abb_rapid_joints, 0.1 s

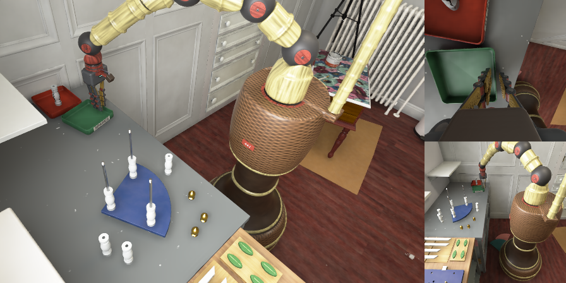R joints 51 56 20 55 0 48 24, 504 -587 793, 0 0 -100, -97 -26 0, 18. Torso joints 249. Base. Camera 994 368 1628, -59 -41 -70, -67 73 14
MoveAbsJ [51.2,55.9,20.4,55.2,0.3,48.3,23.6], vmax, fine, tool0;
g_MoveTo 18.0;
Set_torso [249.3];
Set_base [0.0,0.0,0.0];

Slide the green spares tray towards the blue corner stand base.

MoveAbsJ [51.2,55.8,20.5,55.4,0.3,48.2,23.7], vmax, fine, tool0;
g_MoveTo 8.7;
Set_base [0.0,-0.1,0.0];
